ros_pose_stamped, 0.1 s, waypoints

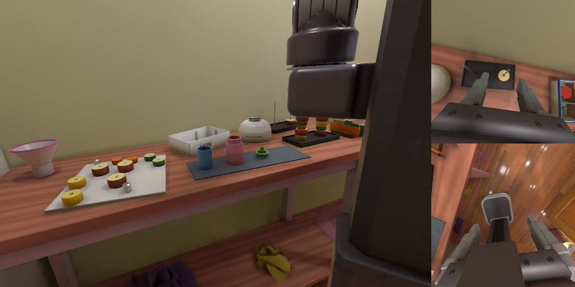R 327 -125 1107, 0 0 -100, 0 -100 0, 94. L 620 319 1057, 34 44 -83, 80 -60 1, 57. Base. Camera -460 147 1141, 82 48 -31, 49 -87 -5
right_pose: {position: {x: 0.3274, y: -0.1248, z: 1.1071}, orientation: {x: 1.000, y: 0.000, z: -0.001, w: 0.001}}
right_gripper: {position: 0.0940}
left_pose: {position: {x: 0.6197, y: 0.3195, z: 1.0567}, orientation: {x: -0.855, y: -0.428, z: -0.263, w: 0.126}}
left_gripper: {position: 0.0567}
base: {forward: 0.0000, left: 0.0000, turn_left: 0.000}

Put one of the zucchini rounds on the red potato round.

right_pose: {position: {x: 0.3272, y: -0.1243, z: 1.1071}, orientation: {x: 1.000, y: 0.000, z: 0.000, w: 0.001}}
left_pose: {position: {x: 0.5527, y: 0.3483, z: 1.0673}, orientation: {x: -0.818, y: -0.498, z: -0.249, w: 0.149}}
base: {forward: -0.0001, left: 0.0003, turn_left: -0.001}
